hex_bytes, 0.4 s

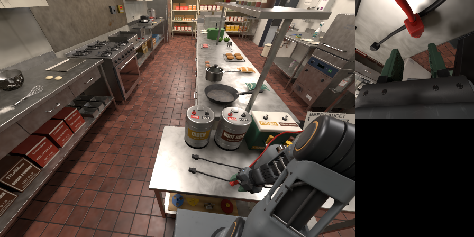R 293 676 273, -41 89 17, 62 41 -66, 46. Base. Camera 1528, 0 67 74, 100 0 0

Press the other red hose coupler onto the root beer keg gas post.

917842996800800800828800800800
